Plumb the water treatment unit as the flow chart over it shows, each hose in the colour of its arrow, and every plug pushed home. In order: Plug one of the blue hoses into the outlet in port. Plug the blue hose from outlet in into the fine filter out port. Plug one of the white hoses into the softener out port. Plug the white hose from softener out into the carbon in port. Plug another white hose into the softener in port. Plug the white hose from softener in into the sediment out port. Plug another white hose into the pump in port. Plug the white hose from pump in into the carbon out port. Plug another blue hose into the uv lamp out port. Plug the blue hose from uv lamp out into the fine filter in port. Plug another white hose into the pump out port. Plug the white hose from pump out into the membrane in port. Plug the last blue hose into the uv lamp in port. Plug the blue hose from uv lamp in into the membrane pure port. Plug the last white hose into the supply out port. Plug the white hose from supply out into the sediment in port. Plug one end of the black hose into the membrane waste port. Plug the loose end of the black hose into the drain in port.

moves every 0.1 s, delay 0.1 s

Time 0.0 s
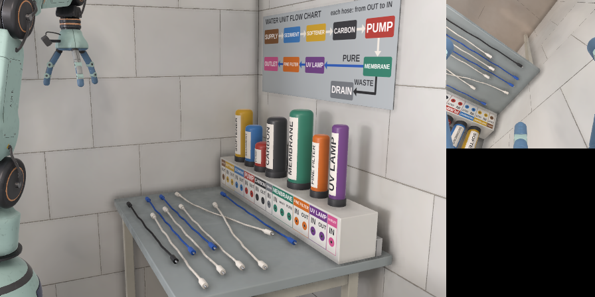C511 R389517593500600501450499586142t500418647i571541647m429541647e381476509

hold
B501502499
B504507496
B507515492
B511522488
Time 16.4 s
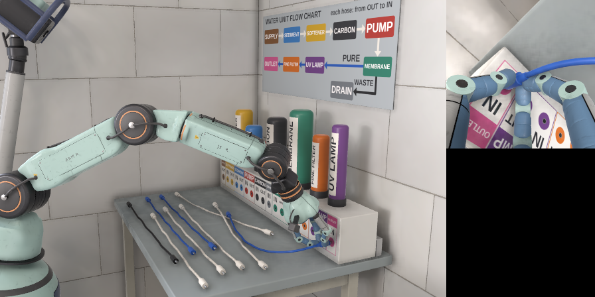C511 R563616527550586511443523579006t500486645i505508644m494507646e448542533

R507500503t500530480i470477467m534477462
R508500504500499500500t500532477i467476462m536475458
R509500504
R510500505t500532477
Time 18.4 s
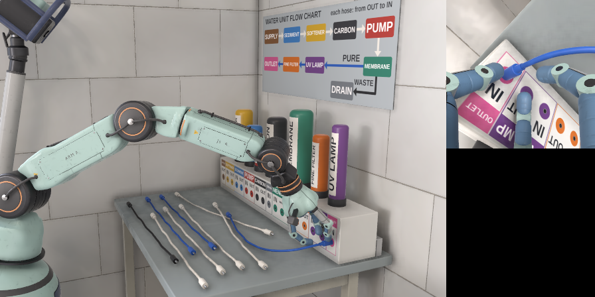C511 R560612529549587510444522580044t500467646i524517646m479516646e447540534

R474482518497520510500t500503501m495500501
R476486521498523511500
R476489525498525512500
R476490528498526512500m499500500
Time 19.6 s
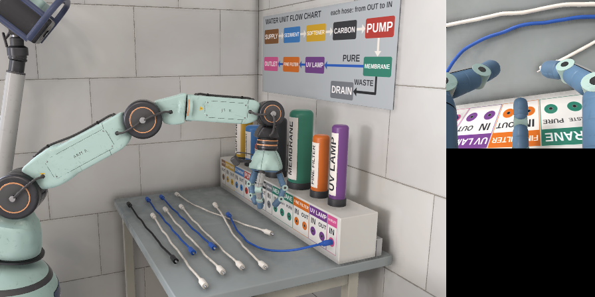C511 R528601564493599490540512591050t500467647i528517646m471517647e446541554

R479502534509527509500
R480503535510527508500
R481504535511527507500
R481505535512527506500
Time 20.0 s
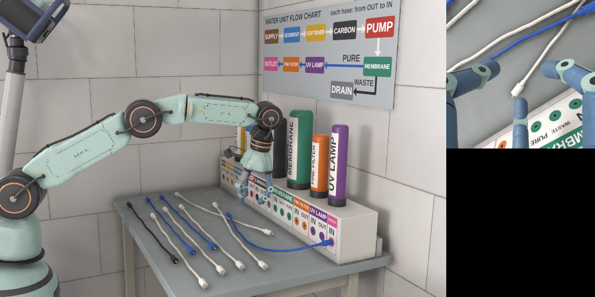C511 R518602579481598509571507570050t500467647i528517646m471517647e446541556

R481508534513527505500
R481511534513527503500
R482515532513528502500
R483519530512527501500
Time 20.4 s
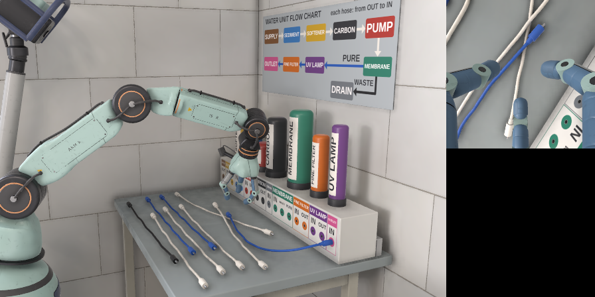C511 R510606594483593534593503537050t500467647i528517646m471517647e439531556

R488521521510521500500
R493519513507514500500
R497511506504508500500
hold
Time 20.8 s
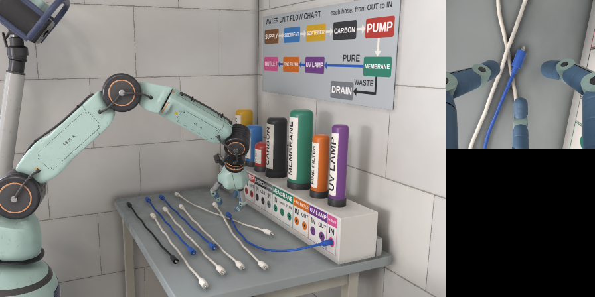C511 R506614603494587549599501511050t500467647i528517646m471517647e433523556

R500500500
hold
R500500500499499500500
R500497500495499499500
R500493501490499499500
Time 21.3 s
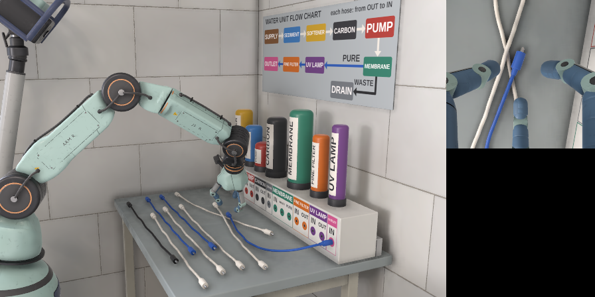C511 R506614603495587549600501510050t500467647i528517646m471517647e432523556

R499488505484498498500
R499485508478497498500
R499487512475497497500
R499492515475497497500
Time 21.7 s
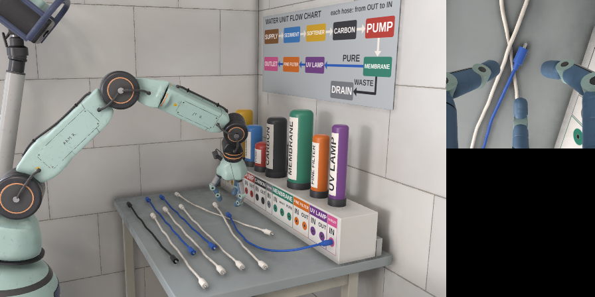C511 R506610604496596529599500513050t500467647i528517646m471517647e430522561

R499498517476497496500
R499504517475497496500
R499511512475497496500
R499515507476497496500
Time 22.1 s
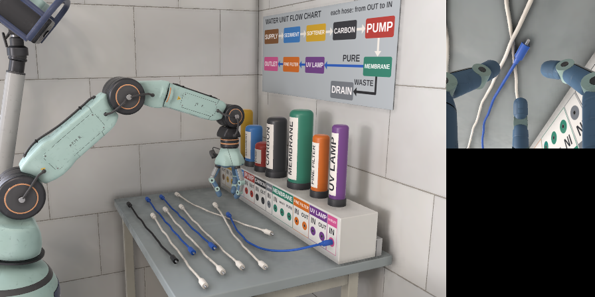C511 R505609610501600492599500517050t500467647i528517646m471517647e430528573

R500513504481497496500
R500509501487498497500
R500505500493499499500
hold
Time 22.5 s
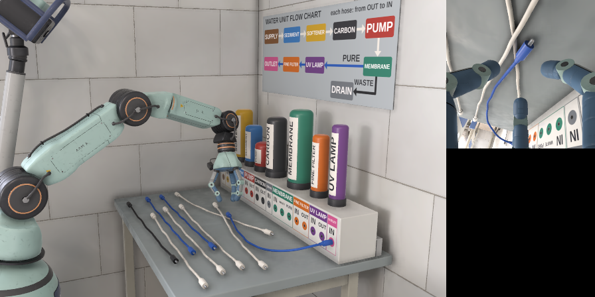C511 R505614611508593465598500521050t500467647i528517646m471517647e432537583

hold
hold
R499510500t500505500i496497500m505497500
R498519501501500500500
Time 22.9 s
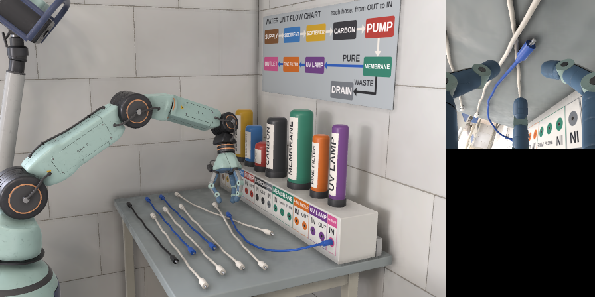C511 R505614611508593463598500521050t500467647i528517646m471517647e432538583

R499522501t500505500m505497500
R500519500t500505500i496498500m505497500
R500515500t500505500i496498500m505497500
R500512500t500505500i496498500m505497500
